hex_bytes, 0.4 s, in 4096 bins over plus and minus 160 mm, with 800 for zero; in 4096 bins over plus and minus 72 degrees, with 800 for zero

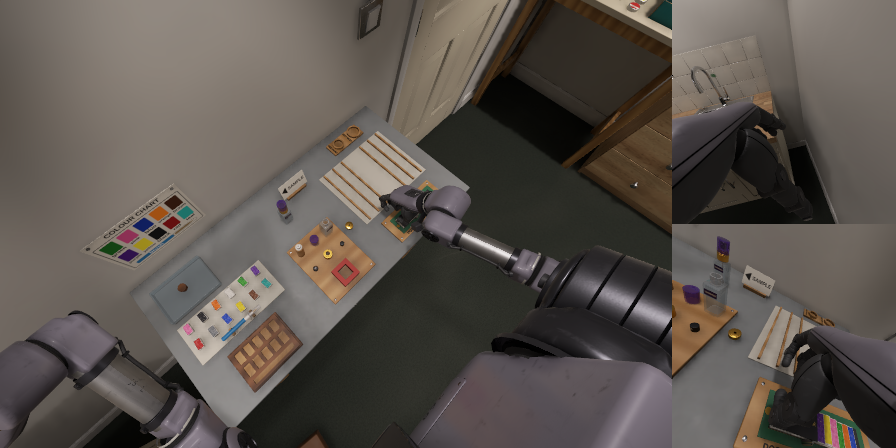R 173 834 354, -12 99 -10, -60 1 80, 19, tips 16 23 108, 23 70 109, 5 44 74, -11 40 65, -27 38 59. L -525 552 -87, -38 91 18, 61 10 79, 96, tips 15 12 123, 26 -105 124, 5 -106 125, -16 -106 122, -40 -102 103. Base. Camera 887, 0 93 36, 100 0 0

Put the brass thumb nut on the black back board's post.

BD8A6F8BA803746774C70800800800800800800800800800800800800800800800800800800800800800000800800800800800800800800800800800800800800800800800800
